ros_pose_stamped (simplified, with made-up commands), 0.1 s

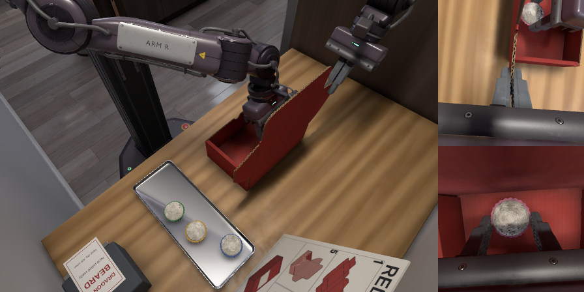R 527 84 880, 30 0 -95, 1 -100 1, 50. L 578 219 983, -4 -46 -89, -100 0 5, 2. Base. Camera 743 -278 1448, -42 36 -84, 69 72 -4
right_pose: {position: {x: 0.5270, y: 0.0840, z: 0.8796}, orientation: {x: 0.988, y: 0.007, z: 0.154, w: 0.003}}
right_gripper: {position: 0.0497}
left_pose: {position: {x: 0.5784, y: 0.2191, z: 0.9826}, orientation: {x: 0.693, y: -0.682, z: 0.150, w: 0.182}}
left_gripper: {position: 0.0021}
base: {forward: 0.0000, left: 0.0000, turn_left: 0.000}

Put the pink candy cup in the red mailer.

right_pose: {position: {x: 0.5274, y: 0.0824, z: 0.8432}, orientation: {x: 0.988, y: 0.007, z: 0.156, w: -0.001}}
right_gripper: {position: 0.0475}
left_pose: {position: {x: 0.5782, y: 0.2185, z: 0.9824}, orientation: {x: 0.693, y: -0.682, z: 0.149, w: 0.181}}
left_gripper: {position: 0.0003}
base: {forward: 0.0000, left: -0.0001, turn_left: 0.000}
